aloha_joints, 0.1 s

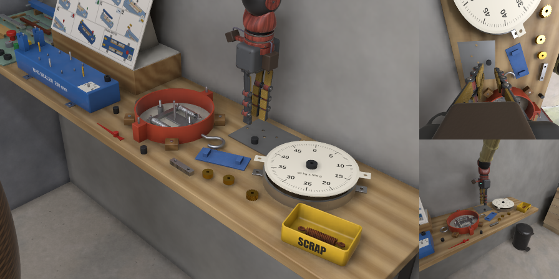R joints 24 47 23 58 1 53 76, 714 -297 83, -1 1 -100, -98 18 1, 27. Torso joints 313. Camera -236 -845 723, 68 48 -55, 58 -82 0
[0.414, 0.824, 0.396, 1.004, 0.013, 0.923, 1.330, 0.21, 0.313]

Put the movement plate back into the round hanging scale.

[0.421, 0.855, 0.400, 0.988, 0.006, 0.898, 1.325, 0.21, 0.313]
